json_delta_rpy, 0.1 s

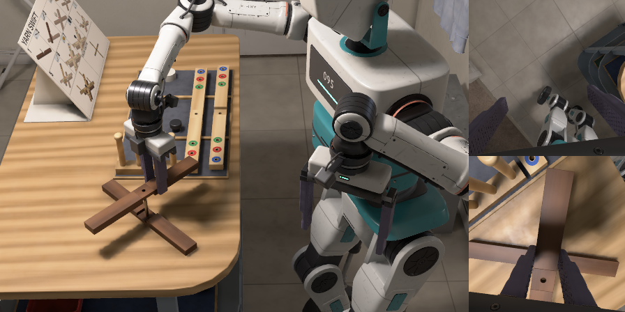R 532 -116 89, -1 0 -100, -40 92 1, 35. L 310 391 321, 0 0 -100, 67 -74 0, 128. Base. Camera 789 1193 1287, -25 -72 -65, -94 35 -3

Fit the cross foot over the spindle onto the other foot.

{"right": {"position": {"x": 0.4, "y": -0.4, "z": -2.6}, "grip": 0.20}}
